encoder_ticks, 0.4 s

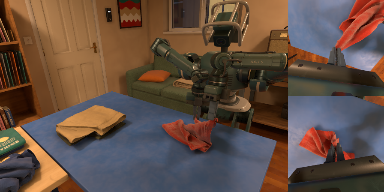R joints 123 8 -115 103 -64 66 56, 390 18 860, 7 0 -100, -45 89 -3, 6. L joints 117 32 -102 88 102 -87 -35, 527 145 964, 21 1 -98, -98 0 -21, 4. Torso joints 245. Base. Camera 1146 369 1311, -68 -63 -37, -66 75 -6
3442,2137,737,3215,1316,2799,2686,6,3382,2410,887,3053,3212,1059,1645,4,245,0,0,2048

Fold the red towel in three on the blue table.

3488,2205,766,3258,1309,2847,2540,7,3403,2432,901,3091,3217,1049,1665,6,243,0,0,2048
